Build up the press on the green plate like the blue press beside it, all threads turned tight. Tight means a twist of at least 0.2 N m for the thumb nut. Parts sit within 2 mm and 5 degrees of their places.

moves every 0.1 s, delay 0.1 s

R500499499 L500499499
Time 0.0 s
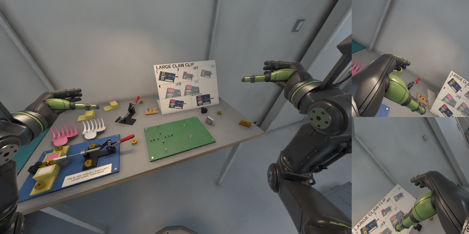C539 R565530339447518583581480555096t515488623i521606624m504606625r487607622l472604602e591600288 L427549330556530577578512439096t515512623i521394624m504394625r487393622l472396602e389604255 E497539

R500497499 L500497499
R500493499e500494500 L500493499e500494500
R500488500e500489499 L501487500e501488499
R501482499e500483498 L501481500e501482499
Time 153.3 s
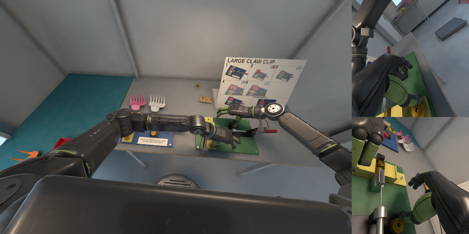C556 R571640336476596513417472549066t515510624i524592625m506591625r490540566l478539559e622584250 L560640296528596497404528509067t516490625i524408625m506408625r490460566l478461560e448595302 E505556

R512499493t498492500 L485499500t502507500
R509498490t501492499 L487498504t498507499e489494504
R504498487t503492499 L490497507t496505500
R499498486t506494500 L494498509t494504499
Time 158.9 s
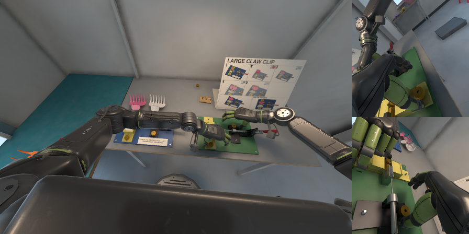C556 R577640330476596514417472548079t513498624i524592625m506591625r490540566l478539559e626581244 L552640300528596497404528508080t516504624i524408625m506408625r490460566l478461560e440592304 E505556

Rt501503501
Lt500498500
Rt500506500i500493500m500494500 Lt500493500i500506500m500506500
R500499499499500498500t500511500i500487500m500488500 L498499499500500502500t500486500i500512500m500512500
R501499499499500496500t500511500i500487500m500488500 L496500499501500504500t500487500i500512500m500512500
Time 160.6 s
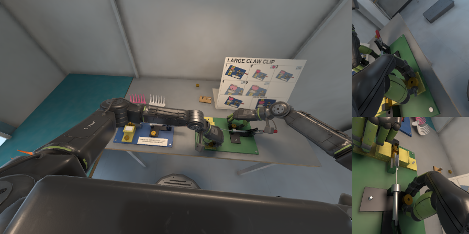C556 R582643328499600501414498550027t515525624i523567625m506568625r490540565l479539560e626576249 L546643300502600500400502509017t516470622i523437624m506437622r490460563l479461557e446585308 E505556

R500499499499481499500t500499500i500502500m500501500r500500501l501500500 L499500499500490501500t500498500i499500500m501499501r500500497l501499497
R499499500500464500500t499495501m500504501l500500501 L499500499500482500500i500503500m500502500r500500497l501499497
R499499500500455500500t498493502i501505501m500505502 L499500499500478500500t501499500i500502500m500502500r500500497l500499498
R498498500500457500500i500502501m500502501 L499500499501479500500t502500500i500501500m500501500r500499498l500500498
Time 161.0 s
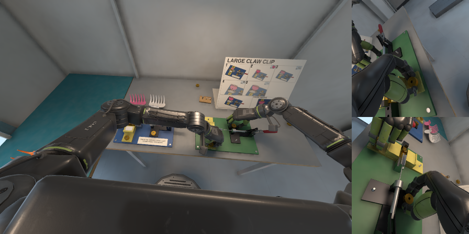C556 R582643328500600500403500525024t516528624i523567625m506567624r490540565l479539559e623579255 L546643300500600500400500495020t514471623i523435625m506435624r490460561l479460555e446587307 E505556

R498498499500473501500t500499500 L499499499501487500500t502500501l500500499
R499498499500490500500t500501500i500499500m500499500 Lt501501501r500499500
L499499499500499500500i499500500m500500501r500500502l500500502
Rt500501500
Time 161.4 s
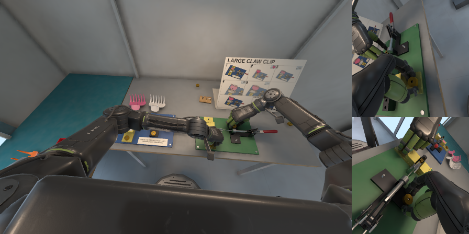C556 R582643328499600500401499484030t515524625i523569626m506569625r490540566l479539560e618581264 L546643299500600500403500475022t515472624i524435625m506435624r490459560l479460554e446591304 E505556

Rt500506500i500494500m500495500 Lt500499499r500501503l500501503
Rm500495500 Lt500494499i500503500m500503499r500500501l501501501
Rt500506500i500494500m500495500 Lt501488497i500506499m500506498r499500499l500500499
R499499499t500500499i500499500m500494500 Lt501484496i500508498m500507497r499500497l501499498
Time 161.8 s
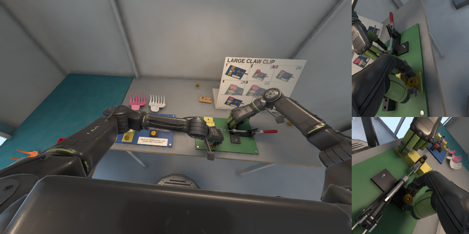C556 R582643328500600500401500484022t515528625i524565626m506565626r490540566l479539560e617581264 L546643299500600500403500475022t515472624i523435625m506435625r491459563l479461557e446592304 E505556

Rt500509497i499495498m500496498r500500499 Lt502482494i499509497m500509496r500500497l501499498
Rt502523492i498489496m500491495r500500497l500500498 Lt502479492i498511496m499510495r500499497l501499498
Rt503533487i498484494m499487493l501500497 Ll500500498
Rt503526491i498488496m500490495r500500497 L499499499t502477492i498513496m499512496r500499497l500500498
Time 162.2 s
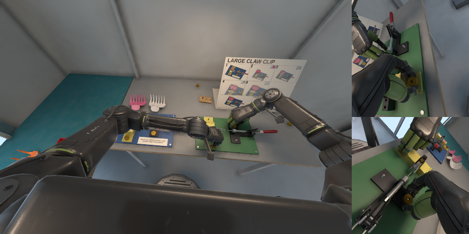C556 R582643328500600500401500484019t515529624i524563625m506563625r490540565l478539559e617581264 L546643299500600500403500475018t515469623i524436625m506436624r490459559l479459554e446592304 E505556

R499498499500501500500t503526491i498487496m500489496r500500497l501501497 L499499499500502500500m500512496l500500498
R499498499500508500500m500489495r500500497 L499499500500509500500t503476491i498513496r500499498l500499498
R499499499500517500500t503527490i497486495r500500497l500500498 L499499501500517500500t503475491i498513496m500512495
R499499498500521500500m499488495r500500497l500500498e511495484 L499499501500520500500t502474490i498514495
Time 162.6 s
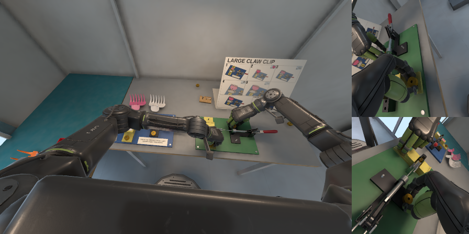C556 R583643328500600500401500489018t515530624i525563625m506563625r490540561l479540555e618581263 L546643299500600500402500480017t516469624i524437625m506437625r490458557l478459552e446590305 E505556

R499498498500521500500t504528489i497486495l500500498 L499499500500521500500t501472489i498515495m500512495
R499498499500521500500m500487494r500501497l500501498 L499499500500521500500t500469487i497517494m500513494
R499499499500521500500t506530488i497485495m500486494l500501498 L500499500500522500500t500469486
R498499499501521499500t506531487i497484494m500486493 L500499500500522500500i497518493
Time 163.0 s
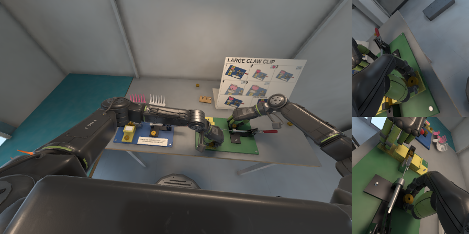C556 R582643328500600499402500520017t513531624i524562625m506563625r491540558l479540553e623579256 L546643300500600500401500511016t518469624i524437625m506438625r490458556l478458551e447584308 E505556

R498499498501521499500t507531487m499485493r499501499l500501499 L500499501500521499500
R499499498500521500500t507532486l500501499 L500499501500521499500
R499499498500522500500t508534485i497483494m500484493r499502499 L500499500500522500500
R498499498500522500500 L500499500500522500500t497470486
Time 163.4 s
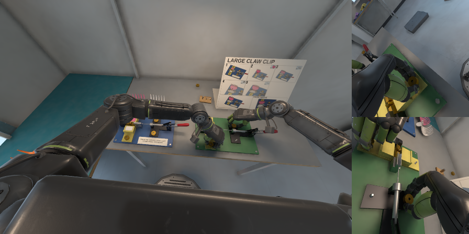C556 R582643328500600500413500550016t513531624i524562625m505563625r490541556l478542551e626577249 L546643300500600500409500542016t519468624i523436625m505439624r490458556l478458551e451582309 E505556

R498499498500521500500i497483493 L501499500500522500500
R497499498499521500500m499484492 L501499500500522500500
R497499498499520500500 L501499500500520500500t495470487
R497499498500512500500 L501499500500513500500
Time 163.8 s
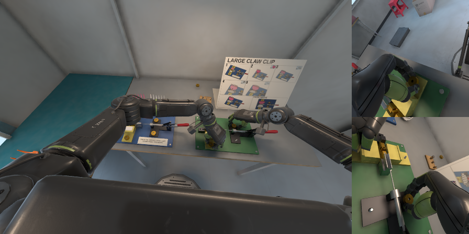C556 R582643328500600500433500575016t512531624i524561625m507563625r490543556l478542551e628574245 L546643300500600500427500568016t521468623i523436625m505439624r490458556l478458551e457583308 E505556

hold
Rt510534485 Lt493470486m500510495
hold
Rt508526490i498488496m499488495 Lt494477491i499515495m500508497
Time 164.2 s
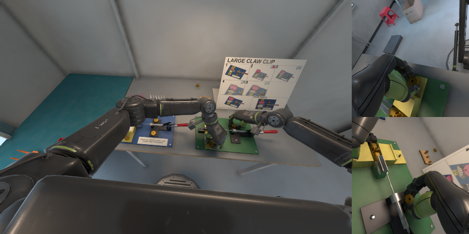C556 R582643328500600501442499581016t512531624i524561625m506563625r490543556l478542551e628574243 L546643300500600499435501576016t521468623i523436625m505440624r490458556l478458551e460583308 E505556

Rt502509498i499496499m500496499 Lt497492498i500505499m500503499
Rt499499500i500501500m500501500 Lt500501500i500499500m500499500
Rt499497500i500503500m501503500 Lt500503500i499497500m500497500
Rt500496500i500505500m500505500 L499499499t499504500i499495500m500495500
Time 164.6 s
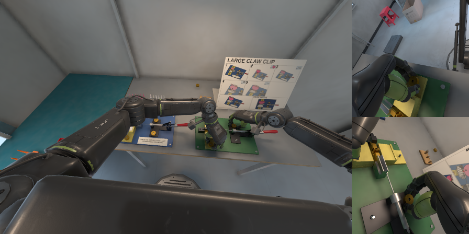C556 R582643328500600501442499581019t512529624i524562625m506564626r490543556l478542551e628574243 L547643300500600499435501576018t522470624i524435626m505439624r490458556l478458551e461583307 E505556

Rt502493500i500508500m500507500r500498504l501498503 Lt496506500i500494500m500492500r500500503l500500503e502496501
Rt503495500i499506500m500506500r500499504l500499503 Lt494506501i500496500m501494501r500501504l500501503
Rt503498500m500502500r500498507l500499504 Lt495503501i501499500m501496501r500500505l501502506
R500499499500498499500m500499500l500499502 L499499499500497500500r500501504l500501503
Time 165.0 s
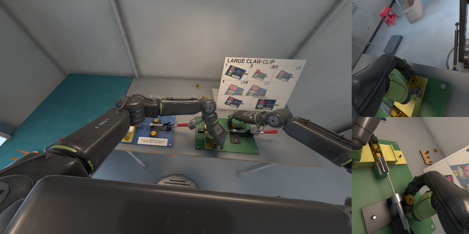C556 R581643328500600500442499581032t513523624i524570625m506571625r490541559l478541553e628574244 L547643300500600500435500576031t518476624i523429625m506432625r490458559l478459553e461582308 E505556

R501499500500487499500r500500504l501498504 L498499499501485500500t497500500i500501500r500500503l500500503
R501499501500474500500r500500502 L497500498501472500500i500501500l500500502
R500498501500466501500r500500502l501499503 L496499497500465500500r500500502
R500498501500463500500r500500502 L497499497500462500500e475509498
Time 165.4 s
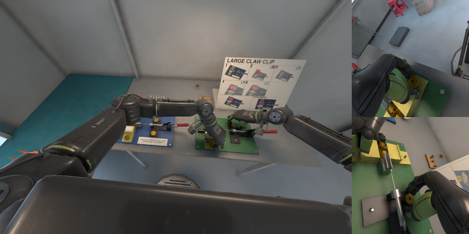C556 R582643328500600500427500568032t515523624i523570625m506570625r490541564l478539557e627575246 L546644300500600501420499560031t515477625i524430625m506430625r490458563l478460557e455582309 E505556

R500498500500460500500 L499499498500459499500r500500502l500500501e479528487
R499498500501459500500l500500501 L499499498500457499500r500501501e485535481
R499498500501459500500 L498499499501456500500r500501501
R499499499500468500500 L499498500501465500500r500501501l501501501
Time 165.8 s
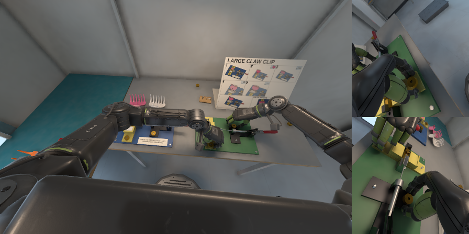C556 R582643328500600500402500517032t515523624i523570625m506570625r490540566l479539559e622579256 L546643299500600500400500505031t515477625i524430625m506430625r490459565l478460559e446591305 E505556

R499499499500484500500 L500498501501482499500
hold
hold
R499498499500500500500
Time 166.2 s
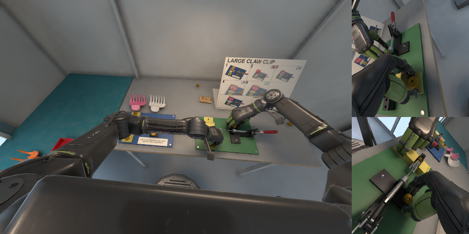C556 R583643328500600500401500488032t515523624i523570625m506570625r490541566l478539559e618581263 L546643300501600500404501474031t515477625i524430625m506430625r490460566l479461560e445597301 E505556

hold
hold
Rt500505500i500496500m500495500 Lt500494500i500505500m500505500
hold
R499499499i500496500m500495500 Lt500494500i500505500m500505500
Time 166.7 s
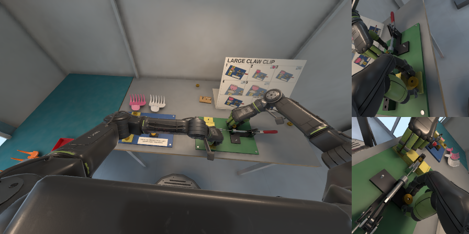C556 R582643328500600500401500488028t515526624i523569625m506568625r490541566l478539559e618581263 L546643300500600500403501474026t515474625i524432626m506433625r490460566l479461560e445597301 E505556

Rt500504500i500495500m500495500 Lt500495500i500506500m500505500
Rt500504500m500495500 Lt500500499i500501500m500505500
Rt500499500i500495500m500495500 Lt501494498i499504499m500503499
Rt500506498i500497499m500497498 Lt502480494i498509497m500508496r500500498l500499498
Rt502520493i499492497m500491495r500500497l501501498 Lt503473491i498513496m499511495r500500497l501500497
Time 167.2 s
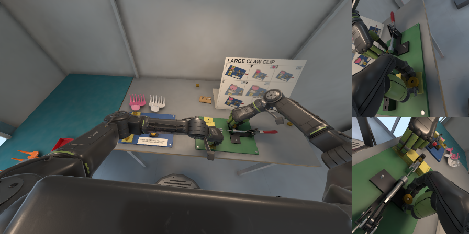C556 R582643328499600500401500488020t515528625i524564626m506563626r490541566l478539559e618581263 L546643300501600500403501474021t515472625i524435626m506437626r490460566l479461560e445597301 E505556

Rt504533487i498486495m500486493 Lt503475491m499511495
Rt504534485i498485494m499484492r500500497l501501497 L499499498t503475491i498514495r500500497l501500497
R499498499500505500500i497484494r500500497l501500497 L499499499500505500500r500500497
R499498498500513500500 L499499499499514500500l500500498
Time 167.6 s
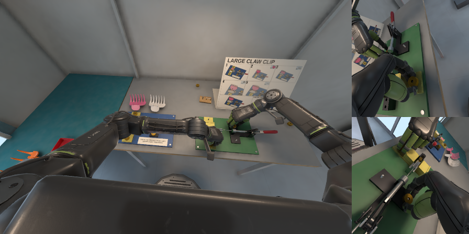C556 R583643328500600500401500488017t515531624i524563625m506562625r490541564l479539558e618581263 L546643300500600500403500474017t514469624i524436626m506438625r490460563l479461557e445597301 E505556

R499498498500519499500t504532486r500500497l500500498 L499499499499520500500r500500497l500500498
R498498499500521499500r500500497l500500498 L499499499500522500500
R499498499500521500500e510493485 L500499499500522500500t502472489i498516494m500511495r499499497l500499498
R499498499500521500500r500501497l500501498 L500499498500522500500t501470487i498519493m500511494l500499498
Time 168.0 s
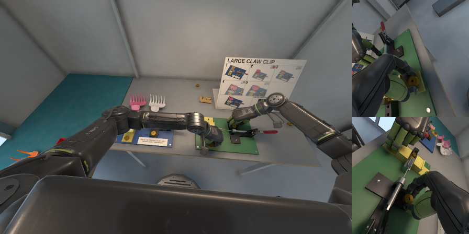C556 R582643328500600500401500512016t513531624i523562625m504562625r490540560l479540554e622580257 L546643300500600500400500499017t517469624i523435626m505439624r491460559l479461554e445591304 E505556

R499498499500521500500 L500499498500523500500t500466485i498520493m500512495
R498499499501521500500 L500499498499523500500m500511495r500499499l500499499
R498499499501521500500t510532486m501482492r500501498l500501499 L500498498499523500500t498467485l500499499
R498498499500522500500 L500498497500523500500t497467485r500499499
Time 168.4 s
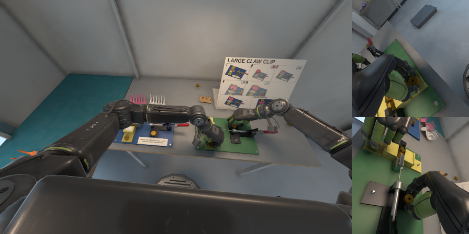C556 R582643328500600500409500542016t510531623i523562625m504563625r490541557l478541552e625577250 L546643300500600500405500531015t520468624i525435625m505441624r490459557l479459552e449587307 E505556

R498498498500522499500 L500499497500523500500
R498499498500521499500t513533485r499501499l500501499 L500499498500523500500t494468485i496521492r500499499
R498499498500517500500 L500498498500523500500
L500498498500523500500
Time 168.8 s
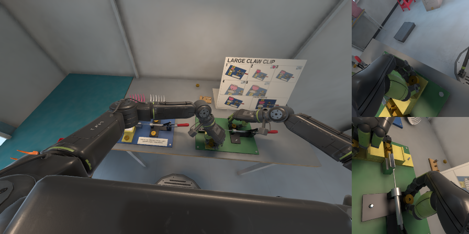C556 R582643327500600500424500565016t508531623i524561624m507564626r490542556l478541551e628574245 L546643300500600500418500557014t522468624i525435626m505442624r490458556l478459551e455586307 E505556

Rt516533486m498480491r500501500 L500498498500518500500t491468485r500499500
L500498498500509500500
R498498499t518533485m498480490 Lt488468485m501508496
hold
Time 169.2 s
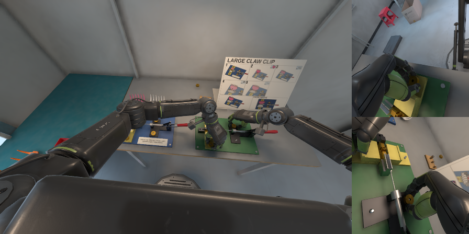C556 R582643327500600501431499573016t508531623i524560624m507564626r490543556l478542551e628573244 L546643300500600500436500577014t523468624i525435626m505443624r490457556l478459551e461585306 E505556

Lt487468484
Rt510518495i499493498m500490496 Lt495483495i498511497m500504498
Rt499500500i500499500m501500500 Lt500499500i500500501m499500500
Rt499498500i500502500m501502500 Lt500502500i500498500m500498500
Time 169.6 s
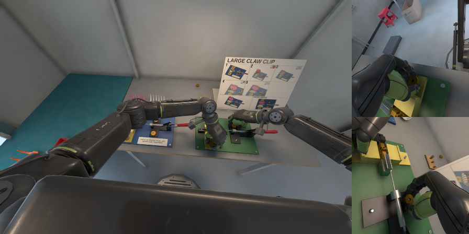C556 R582643327500600500431500573016t509531623i524561624m506563625r490543556l478542551e628573245 L546643300500600500436500577014t523468624i525435626m505442624r490457556l478459551e461585306 E505556

Rt500496500i500504500m500504500 Lt499503499i500496499m500496500
Rt503493500i500509500m500507500r500499502l500499501 Lt496507500i500493499m500490501r500501502l500501501
Rt506493501i500509501r500496504l501497503 Lt493507500i499495500m501489501r500502504l500501504
Rt506497501i500505501m500502500r500499505l501498506 Lt492505500i499499500r500501503l500501503
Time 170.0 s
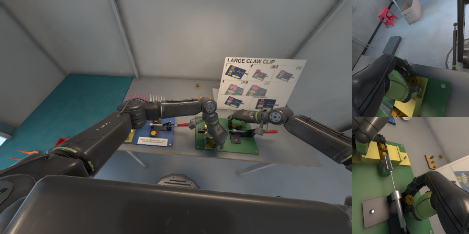C556 R581643327500600500432500573026t508526624i524565625m506568626r490543556l478542551e628574245 L547643300500600500437500578024t523473624i525431625m505438624r490457557l478459551e461585306 E505556

Rr500499503l501499504 Lt495501500m501497500r500501506l501501505
R501499500500492500500r500501505l500500502 L498500499500490500500t497499500m501500500l501501504
R502500500500477500500t501501500l500500502 L496500499501471500500t497500500r500501505l501501504
R501499501500466500500t501501500 L495500498501458500500l500500502
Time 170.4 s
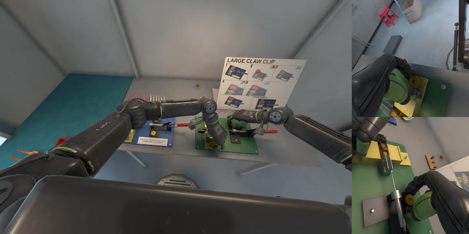C556 R582643328500600500428500570033t514523625i524570626m506570626r490541561l478540556e628574246 L547643300500600500433500574032t516477624i524430625m506430625r490459563l479461557e460586306 E505556

R498498501500463500500r500500502 L497499497500456499500l500500502e470514495
R498498501500464500500l501500502 L499499498500456499500l500500501e479522488
R500498500501464500500r500499501 L499499499500456500500r500500501
R500498499501464500500r500499501 L499499499500456500500
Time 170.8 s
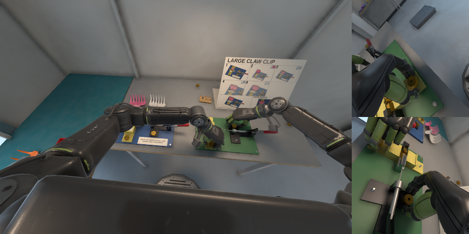C556 R582643328500600500405500532032t515524625i524570626m506570626r490541565l478540558e623578254 L546643300500600500404500528032t515477624i524430625m506430625r490460565l479461559e447591304 E505556

R499498499500473500500l500499501 L499498499501466499500
R499499499499488500500 L499498500501484499500
L499499500500496500500
hold
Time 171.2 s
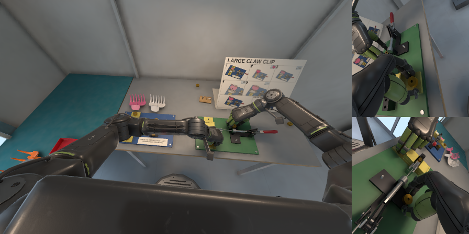C556 R583643328500600500401500488032t515524625i524570626m506570626r490540566l478539560e618581263 L546643299501600500403501474032t515477624i524430625m506430625r490460566l479461560e445599299 E505556

hold
hold
Rt500506500i500494500m500494500 Lt500496500i500505500m500504500
hold
Rt500506500i500494500m500494500 Lt500496500i500505500m500504500
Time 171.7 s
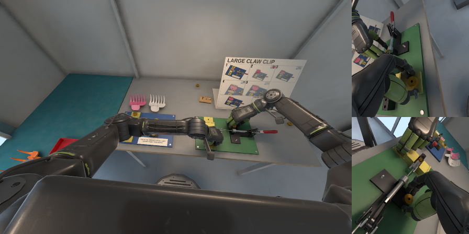C556 R583643328500600500401500488029t515525625i524569626m506569626r490540566l478539560e618581263 L546643300500600500403500474030t515476624i524431625m506431625r490460566l479461560e445599299 E505556

Rt500505500i500494500m500494500 Lt500496500i500505500m500504500
Rt500500499i500494500m500499500 Li499500500m500504500
Rt501509497i499495498m500495498 Lt500497500m500499500
Rt502523492i498490496m499490495r500500497l501501498 Lt501494499i499505499m500503499r500500499
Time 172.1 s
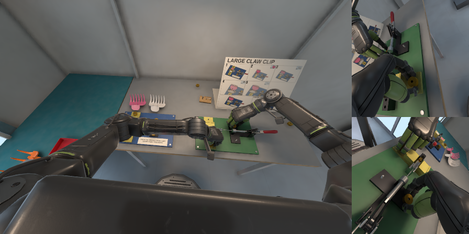C556 R582643328500600500401500488020t515529625i524563626m507564626r490540566l478539560e618581263 L546643300500600500403500474022t515472624i524435626m506435625r490460566l479461560e445599299 E505556

Rt504534486i497485493m499484492 Lt502482495i499513497m499509497r500500497l500500498
R499498499501502500500t504534485i497483493m499484492r500500497l501501497 L499499499500502500500t502477491i498515495m499512495l501500497
R499498499501509500500m499483492r500500497 L499499499500510500500r500500497
R499498499500517500500r500500497l500500498e508496489 L499499500500518500500t503477491i498514495m500512495r500500497l501499497
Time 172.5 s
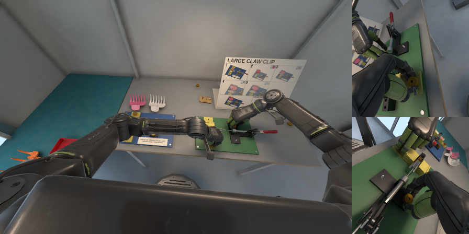C556 R582643328500600500400500491016t515531624i525562625m506563625r490540563l479540557e618581263 L546643299500600500403500477017t514469624i524437625m505437625r490460564l479461557e445598299 E505556

R498498499500521500500r500500497l500500498 L499499500500522500500t503477492i498514496m500511496
R498498499500521500500r500500497l500500498 L499499500500522500500t501477492r500500497l500500498
R498498499500521500500 L499499499500522500500t499476491i497515495r500500497l500500498
R499498500500521499500t511533486r500501497l500501498 L500499499500522500500t498472489i497517494m500511495l500500498
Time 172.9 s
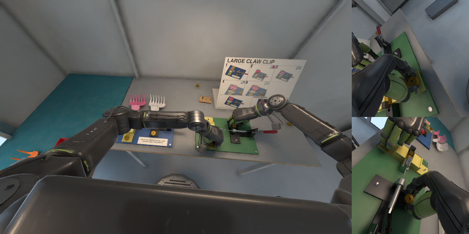C556 R582643328500600500402500520015t509532623i525560625m505563625r490540559l479540554e622579256 L546643300500600500400500508016t519469624i524436626m505439624r491460560l479460555e445593304 E505556

R499498499500521499500 L500499499500523500500t497469487i497519493m500512495r499499497l500499498
R498498499501521500500 L499499499500523500500t496468486i498520493l500499498
R498498499501522500500t515532485i495485494r500501499l500501498 L499499499500522500500t493468485i498521492
R498498499500522500500t518532485m500482491 L500499499499522500500t491469486r500499499l500499499
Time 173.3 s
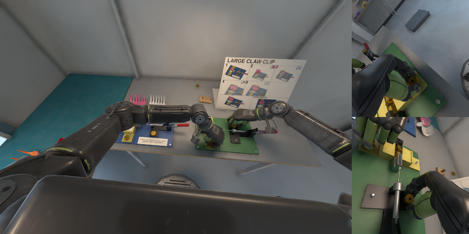C556 R582643327500600500413500549014t505533623i526559624m505563625r490541557l478541553e626577250 L546643300500600500408500540014t524468624i524436626m505442624r490459557l479459552e449589306 E505556

R498498499500522500500 L500499499500523500500
R498498498500519500500t520532486i496484494m500483492r499501499 L500498499500523500500t487470486r500498499l500499499
R497498497500512500500t521533485i497483493m501486493 L500498499500523500500
Ri497481492m501488494r500501499 L500498498500521500500t482471486m502507496
